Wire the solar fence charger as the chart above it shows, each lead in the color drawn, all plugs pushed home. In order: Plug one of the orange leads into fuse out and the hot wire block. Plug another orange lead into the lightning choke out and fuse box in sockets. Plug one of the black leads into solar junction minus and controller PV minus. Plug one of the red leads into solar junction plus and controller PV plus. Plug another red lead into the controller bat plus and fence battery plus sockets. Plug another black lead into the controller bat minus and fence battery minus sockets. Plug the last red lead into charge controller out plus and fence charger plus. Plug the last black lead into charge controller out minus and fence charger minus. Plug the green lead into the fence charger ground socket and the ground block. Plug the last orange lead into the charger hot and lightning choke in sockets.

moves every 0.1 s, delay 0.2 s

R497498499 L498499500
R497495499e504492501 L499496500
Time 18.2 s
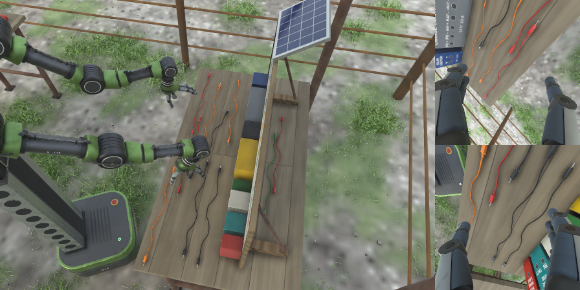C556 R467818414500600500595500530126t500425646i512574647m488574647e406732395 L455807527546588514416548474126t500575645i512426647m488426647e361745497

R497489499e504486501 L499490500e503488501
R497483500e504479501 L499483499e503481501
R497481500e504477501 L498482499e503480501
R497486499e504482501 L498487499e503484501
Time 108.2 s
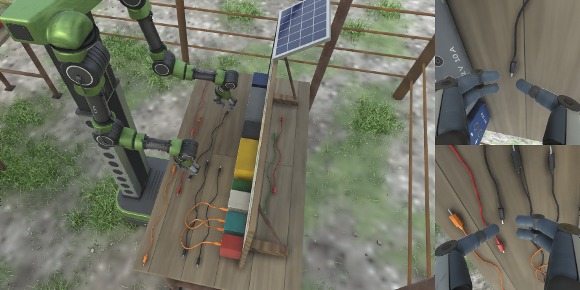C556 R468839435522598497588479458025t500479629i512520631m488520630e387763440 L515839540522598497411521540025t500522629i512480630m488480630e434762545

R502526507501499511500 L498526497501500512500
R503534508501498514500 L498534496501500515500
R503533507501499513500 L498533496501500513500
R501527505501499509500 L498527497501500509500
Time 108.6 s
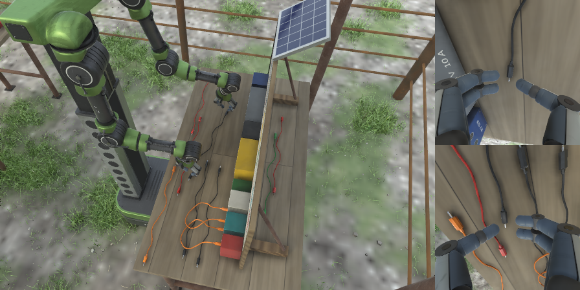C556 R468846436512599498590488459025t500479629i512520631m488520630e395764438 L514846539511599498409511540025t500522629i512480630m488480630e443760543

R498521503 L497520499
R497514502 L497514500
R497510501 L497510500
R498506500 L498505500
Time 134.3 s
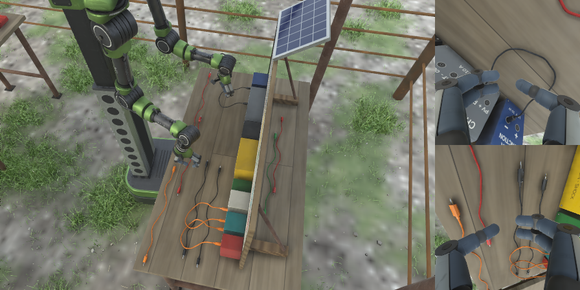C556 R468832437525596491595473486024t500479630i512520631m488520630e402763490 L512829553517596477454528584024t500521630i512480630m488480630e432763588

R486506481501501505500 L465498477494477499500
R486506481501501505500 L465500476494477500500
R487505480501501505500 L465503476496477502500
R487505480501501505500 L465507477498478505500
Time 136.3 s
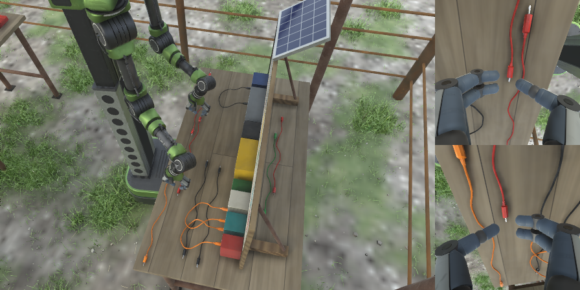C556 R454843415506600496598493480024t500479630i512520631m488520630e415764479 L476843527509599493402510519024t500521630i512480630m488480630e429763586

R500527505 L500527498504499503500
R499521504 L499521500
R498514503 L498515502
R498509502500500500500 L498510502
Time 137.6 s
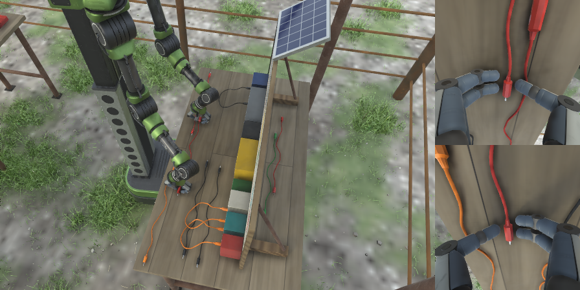C556 R454855417503600499598497479023t500480628i512520631m488520630e419763474 L476855526503600499402504518023t500520628i512480630m488480630e436761578

Rt500503501i500495500m500495500 Lt500497501m500505500
Rt500503501i500495500m500495500 Lt500497501i500505500m500505500
Rt500503501i500495500m500495500 Li500505500m500505500
Rt500503502i500495500m500495500 Lt500498502i500505500m500505500
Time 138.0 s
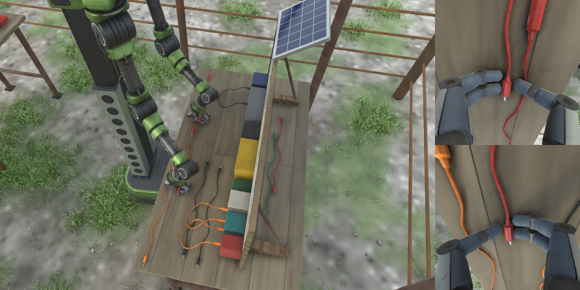C556 R454855417503600499598497479015t500483628i512515631m488515631e419763474 L476855526503600499402504518015t500517627i512485630m488485630e436761578

Rt500503502i500495500m500495500 Lt500498502i500505500m500505500
Rt500497502i500495500m500501500 Lt500503502i500505500m500500501
Rt500498502i500499500m500499500 Li500505500m500499500
Rt500503499i500497498m500495498 Lt500500501i500501499m500502499
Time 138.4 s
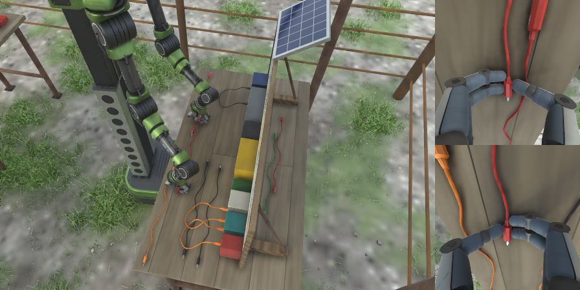C556 R454855417503600499598497479009t500485628i512510631m488512631e419763474 L476855526504600499402504518009t500515627i512491631m488489631e436761578

Rt500508496i500494496m500492496 Lt500495499i500503498m500505498
Rt500512494i500491494m500490494 Lt500490496i500506496m500509496
Rt500510495i500492495 Lt500490495i500507495m500509495
hold
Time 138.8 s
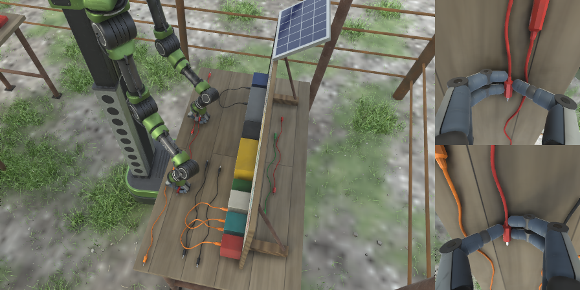C556 R454855417503600499598496479006t500487627i512509630m488511630e419763474 L476855526504600499402504518006t500514627i512492630m488490630e436761578

Rm500491496 Lt500491496i500507496
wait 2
R499495501 L499495501
R499487502t500508496i500493496m500492496 L499487500t500493497i500506497m500508497
R500475504t500508497i500493497 L499476497t500493497
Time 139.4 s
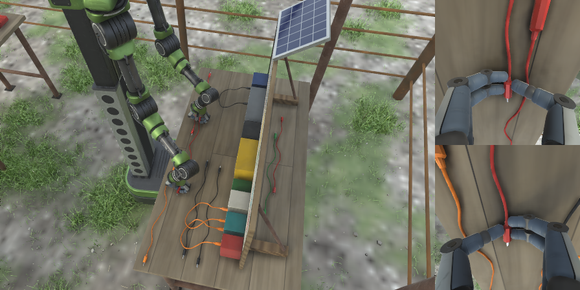C556 R454855417503600499598496479006t500487627i512509630m488511630e419763474 L476855526504600499402504518005t500513626i512492629m488490630e436761578

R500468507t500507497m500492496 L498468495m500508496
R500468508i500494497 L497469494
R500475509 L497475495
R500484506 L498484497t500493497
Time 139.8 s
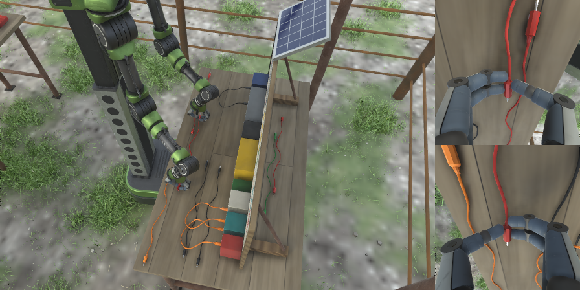C556 R455845419503600498598496479006t500487627i512509630m488511631e415764478 L476845524504600499402504518006t500514627i512492630m488490631e434762580

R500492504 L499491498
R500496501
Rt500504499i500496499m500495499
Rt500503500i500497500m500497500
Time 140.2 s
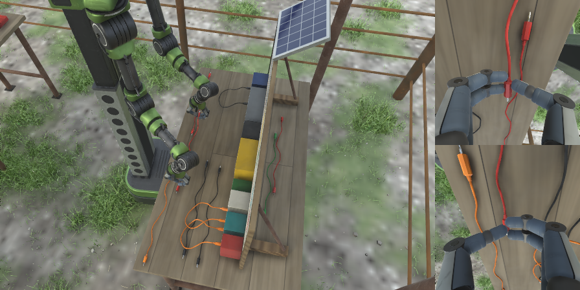C556 R455842420503600499598496479000t500493624i512504627m488504627e414764480 L476842523504600499402504518006t500514627i512492630m488490631e433762581

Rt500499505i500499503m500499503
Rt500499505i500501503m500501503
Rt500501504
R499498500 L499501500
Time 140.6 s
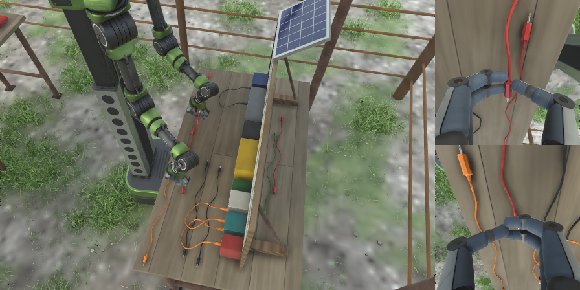C556 R455842420503600499598496479000t500493629i512504631m488504630e414764479 L476842523504600499402504518006t500514627i512492630m488490631e433762581

R498495496498500498500t500496500i500505500m500505500 L498504499
R497492492496500497500t500489500i500511500m500511500 L496507498500501500500
R496492491496500497500t500486500i500515500m500515500 L496508498
R497493493497500498500t500489500i500512500 L496507498
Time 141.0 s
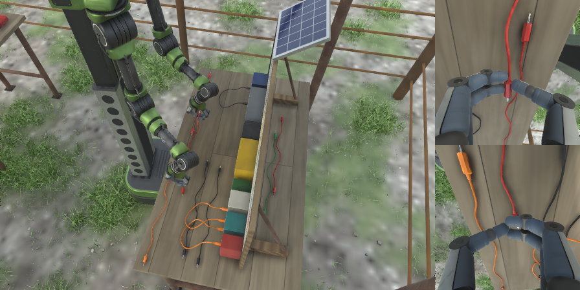C556 R455840419505600497598494479002t500490629i512508631m488508631e413764480 L475843523504600499402504518006t500514627i512492630m488490631e433762580

Rm500507500
R498497499499500499500
R499499500
hold
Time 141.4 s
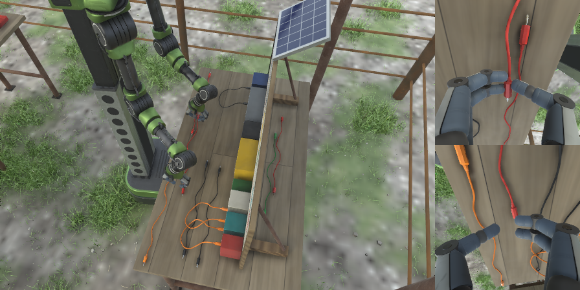C556 R454839416507600494597492479024t500479630i512520631m488520631e413764481 L475845522504600499402504519006t500514627i512492630m488490631e434762579

hold
R499499501
L499500501
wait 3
R505512501501495501500
R510525501503490502500
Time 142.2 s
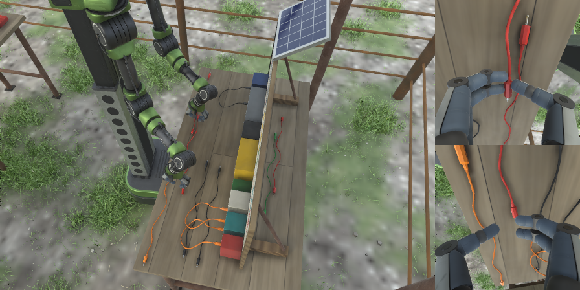C556 R454839416507600494597491479024t500479630i512520631m488520631e413764481 L475845522504600499402504519006t500514627i512492630m488490631e434762579

R513533500504488503500
R512532499503489503500
R508527500502492502500
R504522501
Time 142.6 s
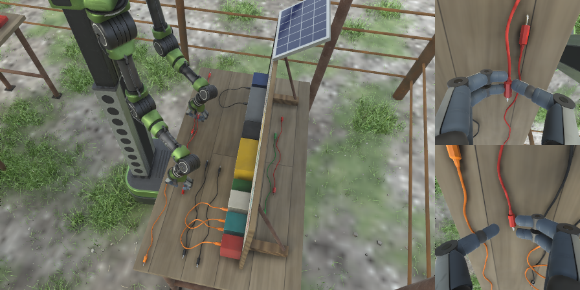C556 R458850416504600499600496492024t500479630i512520631m488520631e418763476 L475845522504600499402504519006t500514627i512492630m488490631e434762579

R501515502
R499510502
R499506501
hold
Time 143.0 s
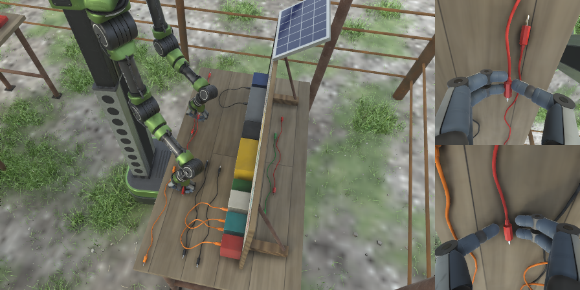C556 R459855416503600500600497495024t500479629i512520631m488520631e420763473 L475845522504600499402504519006t500514627i512492630m488490631e434762579

hold
Rt500498503
hold
hold
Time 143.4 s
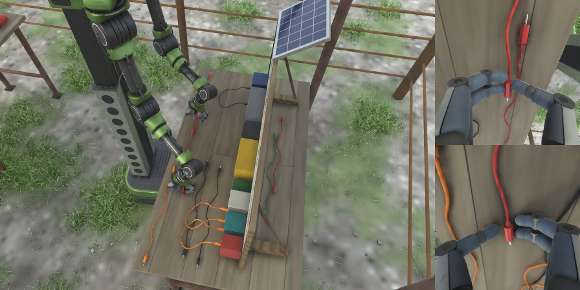C556 R459855416503600500600497494023t500480628i512520631m488520631e421763472 L474845522504600499402504519006t500514627i512492630m488490631e434762579

Rt500501503i500495500m500495500
Rt500503502
Ri500495500m500495500
Rt500503501i500495500m500495500
Rt500503502i500495500m500495500
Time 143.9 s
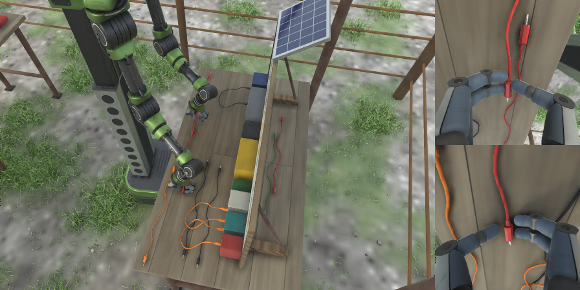C556 R459855416503600500600497494018t500481628i512516631m488516631e421763472 L474845522504600499402504519006t500514627i512492630m488490631e434762579

Rt500503502i500495500m500495500 L500500501
Rt500503502i500495500m500495500
Rt500497502i500495500m500500499
Rt500499501i500499499m500499499
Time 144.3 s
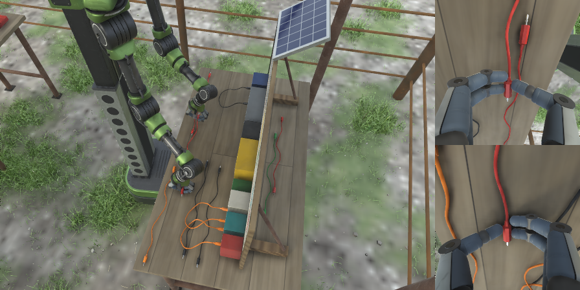C556 R459855416503600500600497495009t500485628i512511631m488512631e421763472 L474845522504600499402504519006t500514627i512492630m488490631e434762579

Rt500504499i500496498m500495498
Rt500509496i500494496m500491496
Rt500511495i500491495m500490495
Rt500510495
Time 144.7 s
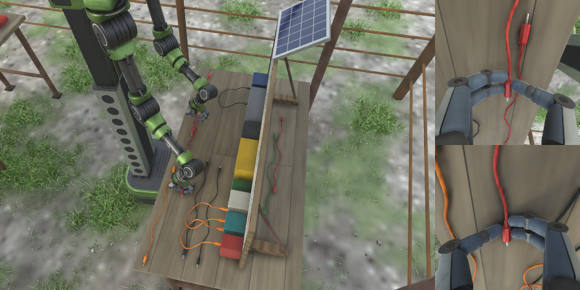C556 R459855416503600500600497495008t500485627i512509631m488511631e421763472 L475845522504600499402504519006t500514627i512492630m488490631e434762579

hold
hold
R499495502t500509496i500493496
R499487502t500508496m500492496
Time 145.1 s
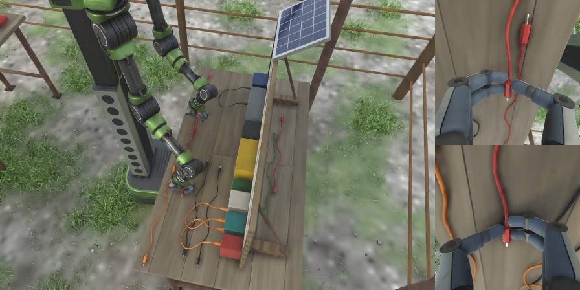C556 R459855416504600499600496495006t500487627i512508630m488510630e421763473 L475845522504600499402504519006t500514627i512492630m488490631e434762579

R499476504
R500468507t500507497
R500469509
R500474509
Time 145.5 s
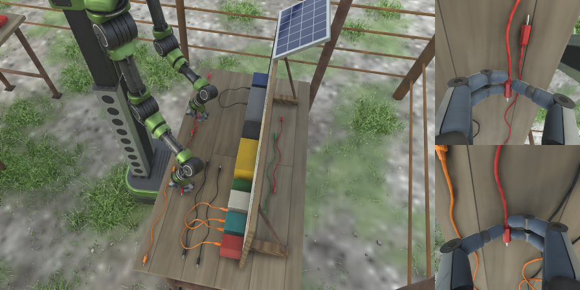C556 R459847417504600500600496495006t500487627i512508630m488510631e418763475 L475845522504600499402504519006t500514627i512492630m488490631e434762579

R500483506i500494497m500492496
hold
R500496501
hold
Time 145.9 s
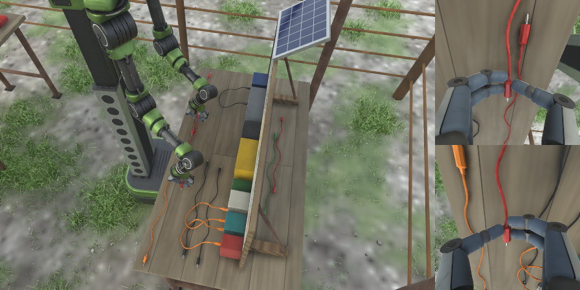C556 R459842419504600500600496494006t500487627i512509630m488510631e416763478 L475845522504600499402504519006t500514627i512492630m488490631e434762579

hold
R499499501
hold
R500498503499499499500 L500498502500501499500
R506494513498495498500 L508492510497507496500
R512488524496491497500 L516484518494513492500
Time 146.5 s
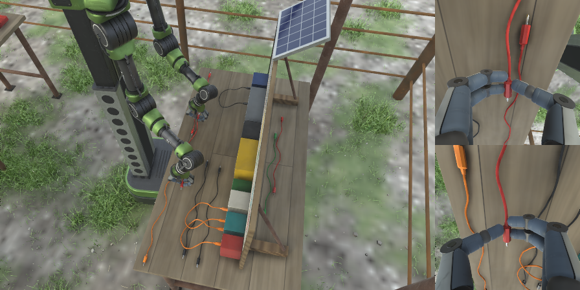C556 R460842419504600500600496495006t500487627i512509630m488510631e416764478 L475845522504600499402504519006t500514627i512492630m488490631e434762580

R516484532494488497500 L522479525492517490500
R518482535493487496500 L523477527492518489500
R519482535493487496500 L524478528492518489500
R520484535494487496500 L525479527492519488500
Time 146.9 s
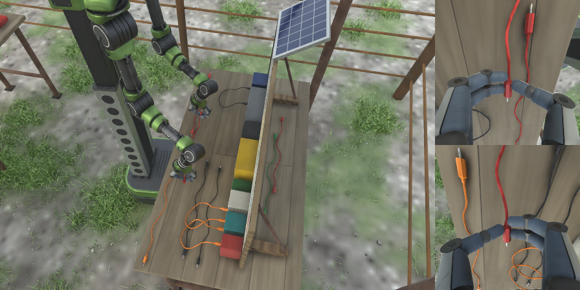C556 R464838427507600495600493505006t500487627i512509630m488510631e410764484 L481840528512599491407514533006t500514627i512492630m488490631e428763586

R520486535495487497500 L527482527492520489500
R521488535496486497500 L528485528494520491500
R520492536496486498500 L528490530496521493500
R520495537497486498500 L529494532498522495500
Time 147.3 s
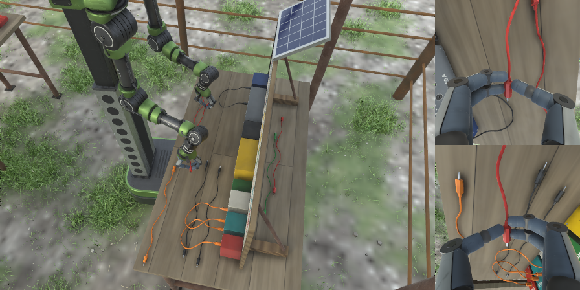C556 R472832441513598489597490524006t500487627i512509630m488510631e404764487 L491832538521595476421532553006t500514627i512492630m488490631e423764592

R520498538498486498500 L529497533499523496500
R521499538498486499500 L530499533499523497500
R521500538498485499500 L530499533499523497500
R521500537498485499500 L530500533499523497500
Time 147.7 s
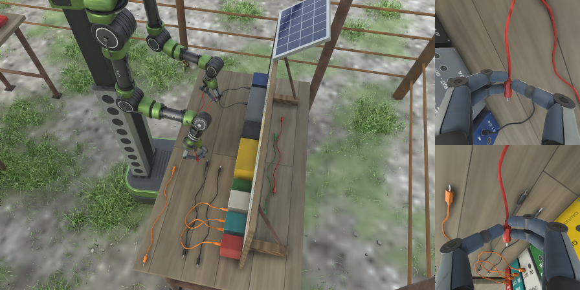C556 R478831452516598487592490539006t500487627i512509630m488510631e402763485 L500830548519593468438537569006t500514627i512492630m488490631e424764592

R521500537499485499500 L530500533500523497500
R522500537499486499500 L530500533500524497500
R522500537499486500500 L530499533500524497500
R522500537499485501500 L530499532499523497500
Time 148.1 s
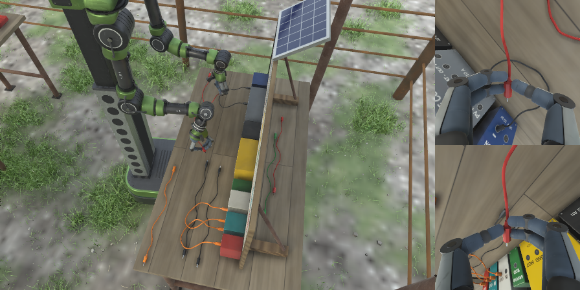C556 R487831467520597488582490556006t500487627i512509630m488510631e405764483 L512831561511592462464539584006t500514627i512492630m488490631e429763591

R522500537499485501500 L530499532499523497500
R522500537499485502500 L530499532499523497500
R522500537499486503500 L531499532499523496500
R521500537499486503500 L530500532500523496500
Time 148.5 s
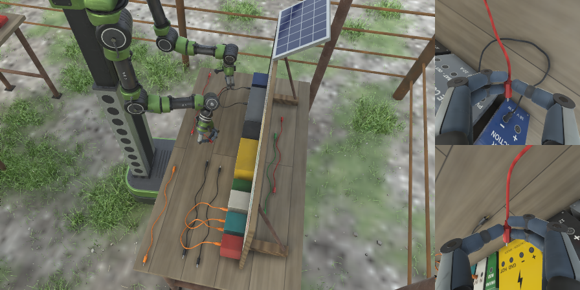C556 R494831479520597489572493569006t500487627i512509630m488510631e412764484 L521830571503591458487542590006t500514627i512492630m488490631e438762591

R522500537499486503500 L531501532500523497500
R522500537499485503500 L531504530500522497500
R522500537499485503500 L526511521500516498500
R521500536499486503500 L520518511500509498500
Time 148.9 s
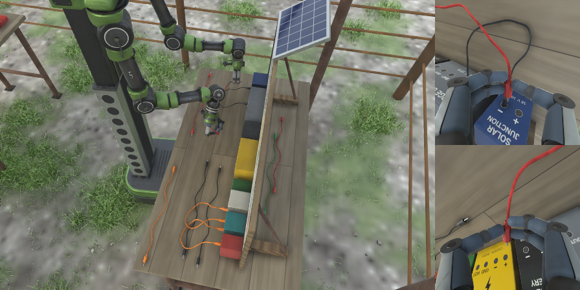C556 R501831492518598490560497580006t500487627i512509630m488510631e421763487 L532831583494590458514543589006t500514627i512492630m488490631e448760593

R517499531499488503500 L513519503
R513499523499491502500 L508515499500501499500
R507499514499494501500 L504509498
R504499507 L501505498
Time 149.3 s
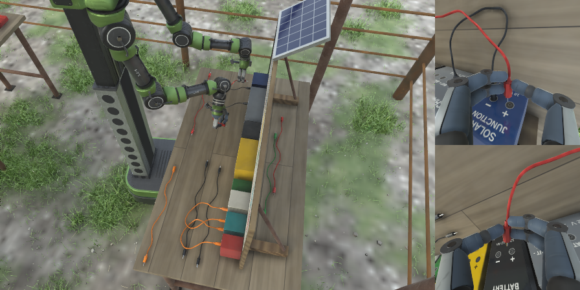C556 R508832504516598491546500589006t500487627i512509630m488510631e430761492 L539837587491590458525543587006t500514627i512492630m488490631e456757594

hold
R500499500501499500500
hold
L499499500
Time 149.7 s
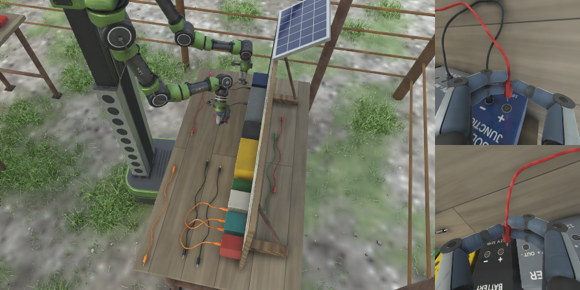C556 R510831507515598491542501591006t500487627i512509630m488510631e431761493 L540839587491590458525543587006t500514627i512492630m488490631e457757594

hold
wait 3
L499498498
R499500499
hold
